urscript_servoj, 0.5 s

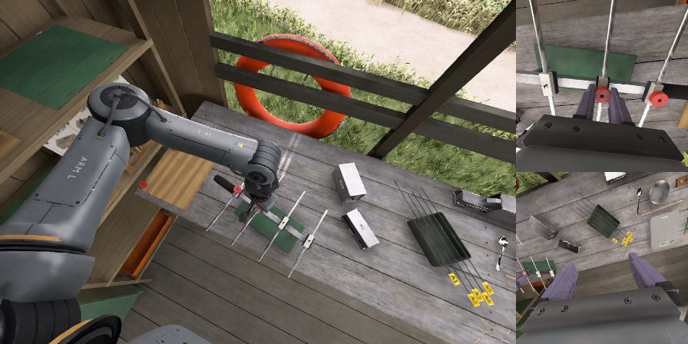R joints 137 12 130 62 69 62 26, 538 -525 488, 1 1 -100, -10 -100 -1, 94. L joints 86 26 -108 108 -72 -9 155, 405 100 125, 0 0 -100, 28 96 0, 27. Torso joints 586. Base. Camera 217 25 799, 40 18 -90, 40 -91 0
servoj([2.3833, 0.2105, 2.2701, 1.0903, 1.2017, 1.0767, 0.4589]) # right
rq_move(0) # right
servoj([1.5097, 0.4479, -1.8827, 1.8782, -1.2623, -0.1546, 2.6970]) # left
rq_move(183) # left
set_torso([0.586])
set_base([0.000, 0.000, 0.0000])

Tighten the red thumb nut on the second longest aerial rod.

servoj([2.3785, 0.2059, 2.2642, 1.0972, 1.2007, 1.0661, 0.4542]) # right
servoj([1.5350, 0.4403, -1.9246, 1.8823, -1.2264, -0.1434, 2.4045]) # left
rq_move(213) # left
set_torso([0.589])
set_base([0.000, 0.000, 0.0001])
